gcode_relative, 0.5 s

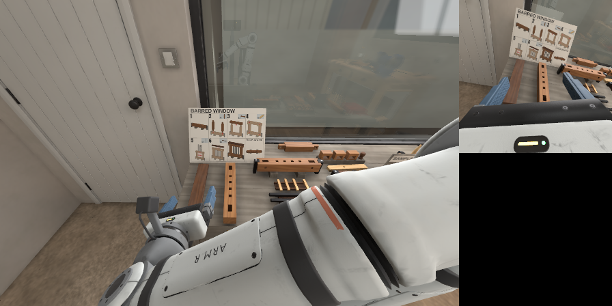R 266 212 1026, 93 -16 -32, -5 -95 32, 99. Base. Camera 9 142 1363, 78 -8 -62, -10 -100 0

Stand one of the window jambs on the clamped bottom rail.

G91 G1 X55.7 Y-71.8 Z-17.0 A-2.0 B4.3 C-20.1 S72.0
